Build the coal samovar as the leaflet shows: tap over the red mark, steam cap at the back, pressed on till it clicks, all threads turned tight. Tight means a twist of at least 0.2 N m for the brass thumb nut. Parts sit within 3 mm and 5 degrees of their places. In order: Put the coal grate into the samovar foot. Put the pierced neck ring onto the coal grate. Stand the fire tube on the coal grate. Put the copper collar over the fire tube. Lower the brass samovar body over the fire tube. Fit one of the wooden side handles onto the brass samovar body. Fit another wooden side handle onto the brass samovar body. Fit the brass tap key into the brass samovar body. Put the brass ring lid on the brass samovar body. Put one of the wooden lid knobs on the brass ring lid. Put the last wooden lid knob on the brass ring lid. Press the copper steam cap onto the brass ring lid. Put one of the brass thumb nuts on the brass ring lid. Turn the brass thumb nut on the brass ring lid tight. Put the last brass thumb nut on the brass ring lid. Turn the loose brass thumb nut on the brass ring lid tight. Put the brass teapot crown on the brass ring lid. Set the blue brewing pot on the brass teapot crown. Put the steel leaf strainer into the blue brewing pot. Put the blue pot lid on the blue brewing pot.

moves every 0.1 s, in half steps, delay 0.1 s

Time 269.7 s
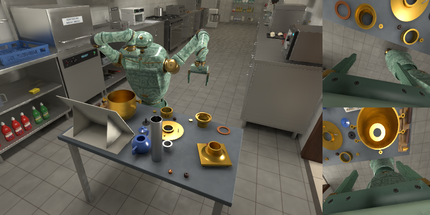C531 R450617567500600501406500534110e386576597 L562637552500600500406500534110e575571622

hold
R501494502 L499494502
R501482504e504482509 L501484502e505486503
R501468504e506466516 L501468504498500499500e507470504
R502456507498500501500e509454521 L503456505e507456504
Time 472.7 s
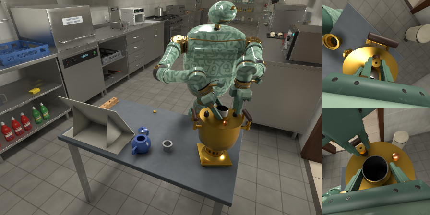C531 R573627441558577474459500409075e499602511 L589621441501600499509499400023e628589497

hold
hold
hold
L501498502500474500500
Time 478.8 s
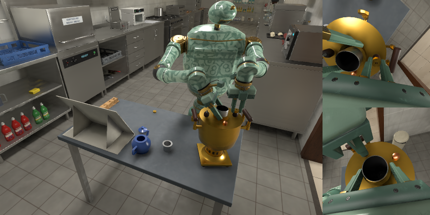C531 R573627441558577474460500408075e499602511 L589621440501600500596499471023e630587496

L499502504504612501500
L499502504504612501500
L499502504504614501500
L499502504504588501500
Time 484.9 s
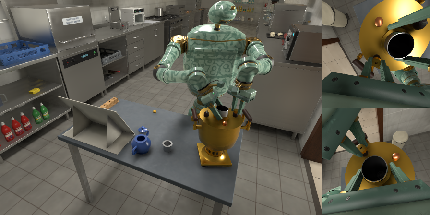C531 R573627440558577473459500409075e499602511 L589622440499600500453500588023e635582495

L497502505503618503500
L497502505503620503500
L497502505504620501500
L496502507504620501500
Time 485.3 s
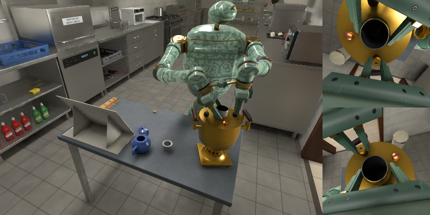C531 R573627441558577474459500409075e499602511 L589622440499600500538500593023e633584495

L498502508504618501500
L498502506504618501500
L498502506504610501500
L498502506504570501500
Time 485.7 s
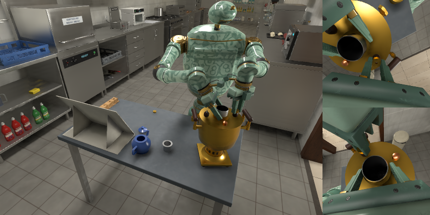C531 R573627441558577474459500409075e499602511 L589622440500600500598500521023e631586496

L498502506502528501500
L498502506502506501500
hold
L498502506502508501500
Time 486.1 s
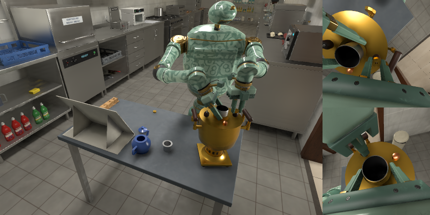C531 R573627441558577474460500409075e499602511 L589622440500600500600500510023e631587496

L498502506502546501500
L498502506504582501500
L498502506504564501500
L498502506502526501500
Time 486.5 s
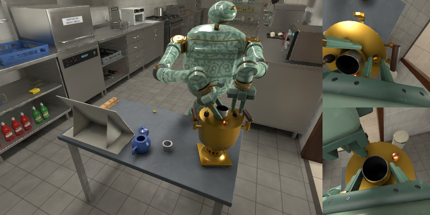C531 R573627441558577474459500409075e499602511 L589622440501600501596500471024e630587496

hold
hold
R501498498501502498512 L499502504502502501510
hold
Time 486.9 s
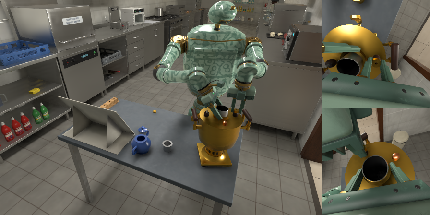C531 R573627441558577474459500409087e499602511 L589622441500600501595500469034e630587496

hold
hold
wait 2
R483478508 L499472502500496500500
R467456516498500501500 L503446505502488499500e499456498
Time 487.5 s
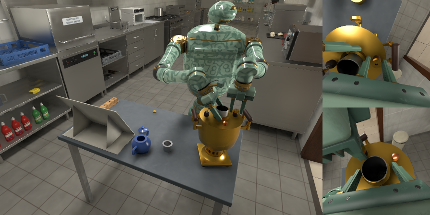C531 R573627441559577474458501409087e498601511 L589622441500600501595500469034e630586496

R450436524499502504500 L509432521511466499500e512434493
R440428532503502505500 L521432537519440497500e533432494
R430430539506504510500 L532440550523428500500e565440488
R421446548507504512500 L536452559524426502500e591454491
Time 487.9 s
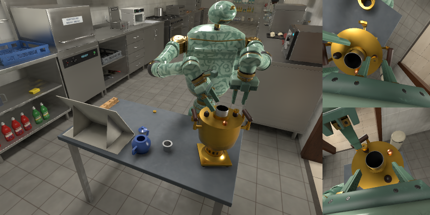C531 R561613446556578473457499410087e487593515 L592608446500599511600500499034e637573495

R422488560507504512500 L540462568526426505500e608468497
R427530574509506513500 L539468570525426509500
R433560584509506515500 L539474570524426512500
R438576587509506515500 L539476564523428514500
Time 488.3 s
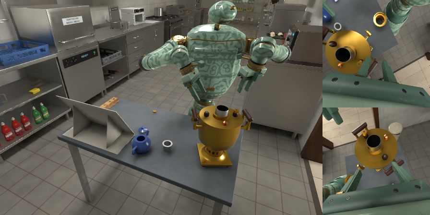C531 R545613459547584474452499412087e472592526 L600601460485596523586501551034e662569495

R443582591511506515500 L535480548521432516500e603516525
R445582591511506513500 L524484525516436517500
R445582593511504513500 L498492483513434520500
R445580593511504513500 L472498443511430521500
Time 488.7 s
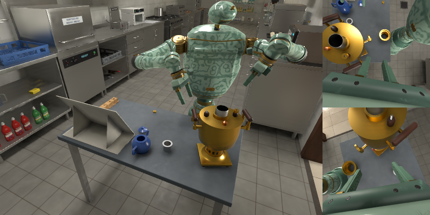C531 R533630478537590477448499414087e461595543 L606597468462590522550501586034e679572500

R444580595511506515500 L456502422508428523500
R444576597511506515500 L455502418504428524500
R446572597509506513500 L462500426500434523500
R445572599509506513500 L467498438497444518500
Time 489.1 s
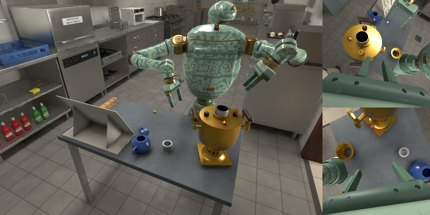C531 R521647498527595482445499417087e453593561 L597597452441581501500499600034e678577499

R443572599511506513500 L479500461497466512500
R441570598511506513500
R441568598511506513500
R443566599511506513500
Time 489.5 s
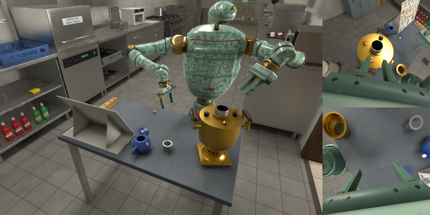C531 R509662519517598487441500419087e450585576 L594597445437577488480499598034e678578499

R443566599511506513500
R441566598511506513500
R444566595509506513500
R448566588509506513500
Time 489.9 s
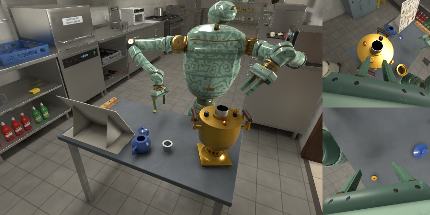C531 R498675538508599494438500422087e450580583 L594597445437577488480500598034e678578499

R459560568508506510500
R471548546506504508500
R486526523
R496508507
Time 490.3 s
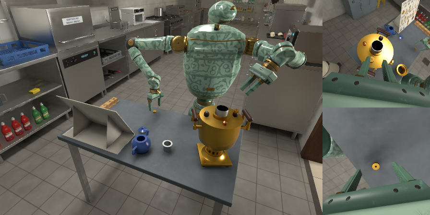C531 R488689553500600499435500424087e450580584 L594597445437577488480500598034e678578499

hold
hold
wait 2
R501500498
hold
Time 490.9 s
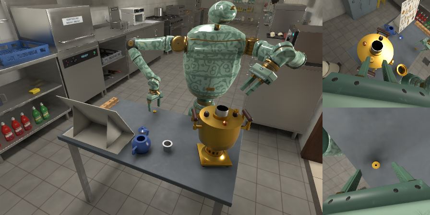C531 R488689553500600499435500424087e450580584 L594597445437577488480500598034e678578499

hold
hold
R500498500500500500460
R500498500500500500460
R500500500500500500474
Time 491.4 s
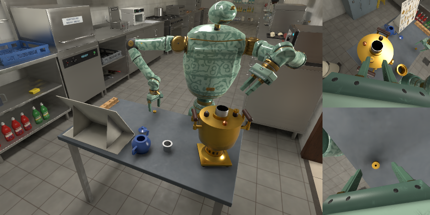C531 R488689553500600499435500424070e450580584 L594597445437577488480500598034e678578499

hold
R501510502
R501532502502500501500
R502542501
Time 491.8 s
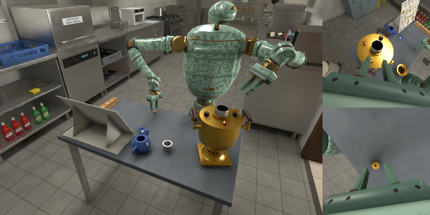C531 R488691553500600500435500424044e450583582 L594597445437576488480500598034e678578499

R502538501
R501526502
hold
hold
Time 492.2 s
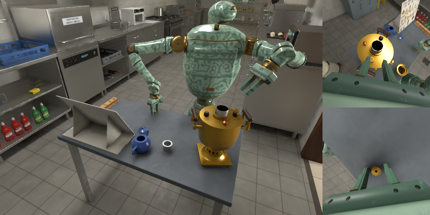C531 R489697553500600500435500424043e450588581 L594597445437576488480500598034e678578499

hold
R499500502
R499498502
R499496502
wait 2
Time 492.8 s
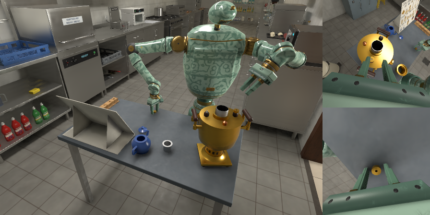C531 R488697553500600500435500424044e450587581 L594597445437577488480500598034e678578499

hold
R500500500500500500460
R500500500500500500460
R500500500500500500460
R500498500500500500490
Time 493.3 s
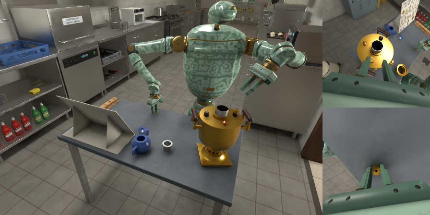C531 R488697553500600500435500424024e450587581 L594597445437577488480500598034e678578499

R502484499500498500490
R503460497500494500490
R509434482500484500500
R523414459500470500500
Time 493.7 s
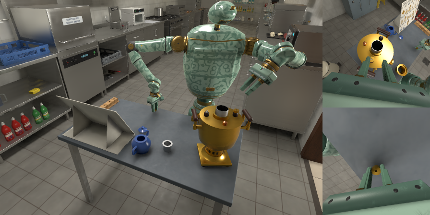C531 R489689551500600500439500421024e450582583 L594597445437577488480500598034e678578499

R535406437500460500500
R541408422500456500500
R548414413500456500500
R550418410500456500500
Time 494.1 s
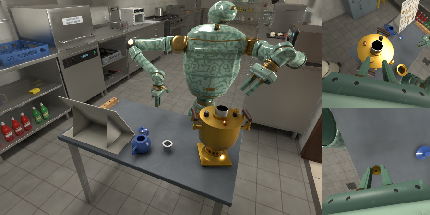C531 R498670536500600500466500406024e450583580 L594597445437577488480500598034e678578499

R552420406500456500500e508550430
R552422404500456500500e515546411
R553424402500456500500
R553426402500456500500
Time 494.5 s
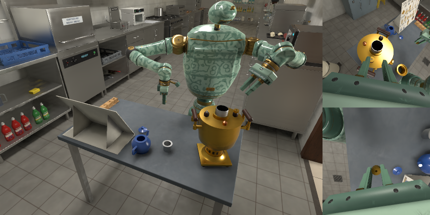C531 R507655519500600500494500400024e452590568 L594597445437577488480500598034e678578499

R555426401500456500500
R555428401500456500500
R555430401500456500500
R553432400498456499500
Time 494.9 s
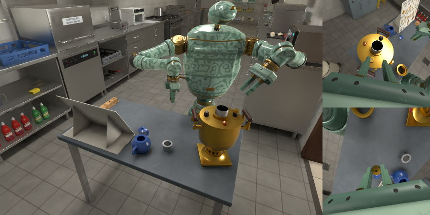C531 R520638495500600501531501405024e464594538 L594597445437577488480500598034e678578499

R553432400498456499500
R554434403498458499500
R555438401498458499500
R555440399498456499500
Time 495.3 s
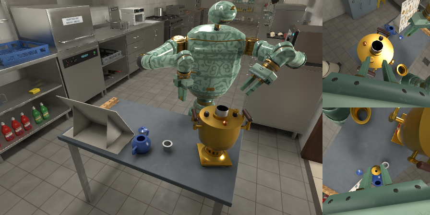C531 R531624473500600501560501420024e480588519 L594597445437577488480500598034e678578499

R555446399498456499500
R554452396496458499500
R547470409496464499500
R536496433496472501500
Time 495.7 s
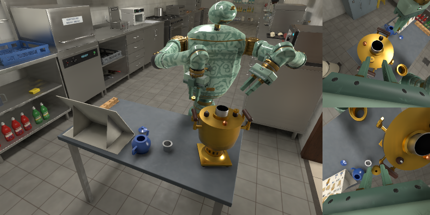C531 R543614452501600502581501442024e502582506 L594597445437577488480500598034e678578499

R521510460496482501500 L499498502
hold
R499504498
R498502501500500500500
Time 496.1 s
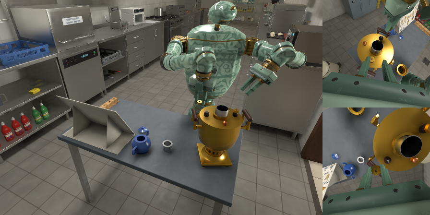C531 R546616446500600500586500449024e509583504 L594597445437577488480500598034e678578499

hold
hold
hold
R499498502
R499498504
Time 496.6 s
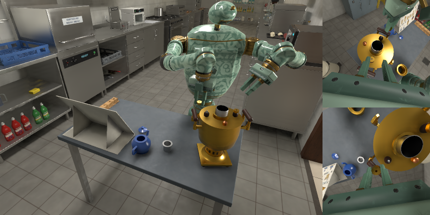C531 R546616446500600500586500449024e509583504 L594597445437577488480500598034e678578499

hold
hold
hold
R519508491
R541516478
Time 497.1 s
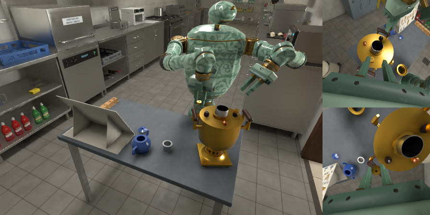C531 R546616446500600500586500449024e510584504 L594597445437577488480500598034e678578499

R546518475
R539514479498500501500
R521508489
hold
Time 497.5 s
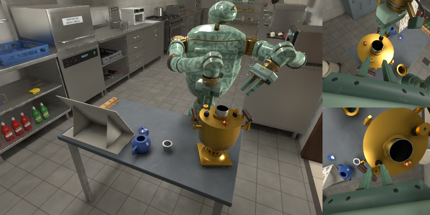C531 R554620441500600501586501449024e521584502 L594597445437577488480500598034e678578499

hold
hold
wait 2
R502498501
hold
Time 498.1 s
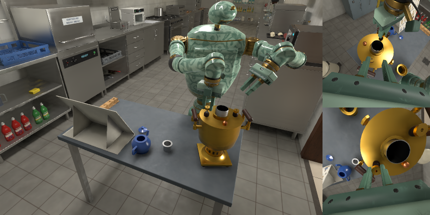C531 R555620441500600500586500449024e521584502 L594597445437577488480500598034e678578499

hold
hold
R500498500
R500500500
R500508500
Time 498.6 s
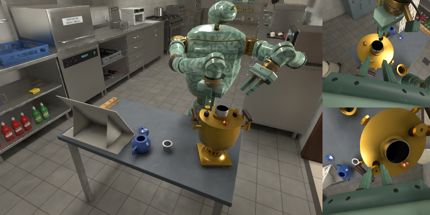C531 R555620441500600500586500449024e521584502 L594597445437577488480500598034e678578499

R499514502
R499510502
hold
hold
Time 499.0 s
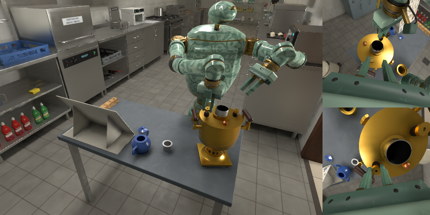C531 R555622441500600500586500449024e521585502 L594597445437577488480500598034e678578499

hold
R499500502
R499502502
hold
hold
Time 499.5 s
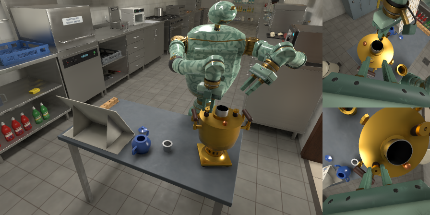C531 R555623441500600500586500449024e521586502 L594597445437577488480500598034e678578499

hold
L486516498500500500540
L470534496500500500540
L454554494500500500540
L446564492498500499513
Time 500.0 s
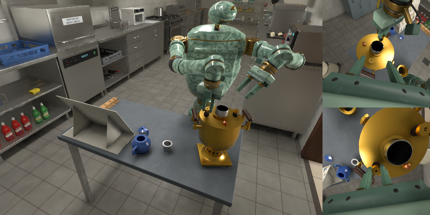C531 R555623441500600500586500449023e521586502 L590602444437576488480499598085e674582498

L450560493
L462546494
L480524497
L492508500
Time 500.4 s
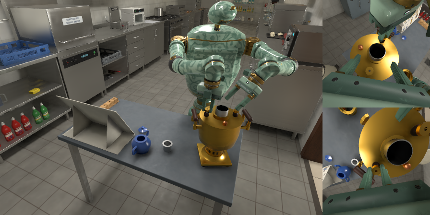C531 R555623441500600500586500449023e521586502 L580614443437577488481500598087e667587496

hold
hold
L480524499
L462548496
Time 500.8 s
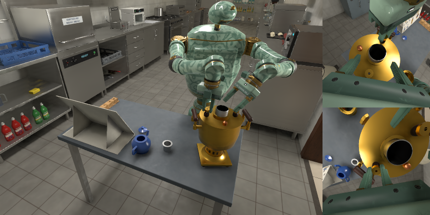C531 R555622441500600500586500449023e521586502 L578616442437577487480500598087e666588496

L455554497
L464544497
L479524501
L493506502
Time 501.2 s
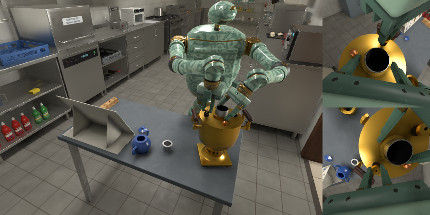C531 R555623441500600500586500449023e521586502 L571625441437577488480500598087e659593495

hold
hold
L500498500500500500460
L502498501500500500460
